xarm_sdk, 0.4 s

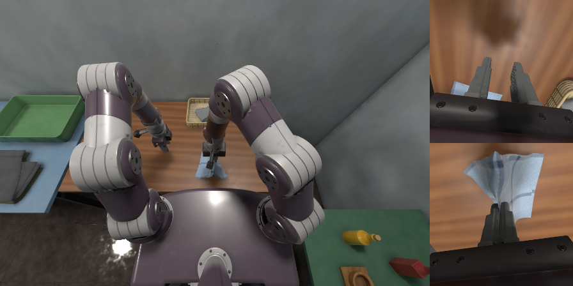R 333 4 921, 0 0 -100, 0 100 0, 3. L 400 239 923, 0 0 -100, 100 -1 0, 32. Base. Head 0 60. Camera 9 1 1639, 50 0 -87, 0 -100 0
right.set_servo_cartesian([332.7, 3.9, 921.3, 179.9, 0.3, -179.9])
right.set_gripper_position(24)
left.set_servo_cartesian([400.2, 238.7, 923.2, -179.8, -0.1, 89.5])
left.set_gripper_position(292)
base.move(0.0, 0.0, 0.0)
head.move(0.0, 60.2)

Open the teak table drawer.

right.set_servo_cartesian([352.9, -24.4, 980.8, 180.1, -0.1, -179.9])
right.set_gripper_position(0)
left.set_servo_cartesian([400.3, 238.8, 922.9, -179.9, -0.1, 89.5])
base.move(0.0, -0.1, 0.0)
head.move(-0.1, 60.1)
